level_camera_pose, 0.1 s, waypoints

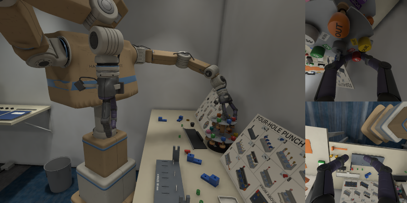R -117 194 428, 0 100 0, -3 0 100, 38, tips 0 -27 146, 0 27 147. L 462 319 860, 26 83 -50, 89 -1 45, 18, tips 0 19 146, 0 -16 146. Base. Camera 1291, 0 26 97, 100 -1 0
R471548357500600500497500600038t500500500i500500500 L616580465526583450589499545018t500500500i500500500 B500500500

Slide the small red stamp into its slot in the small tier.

Ri500501500 L615580465525583450589500545020t500502500i500498500 B500500499
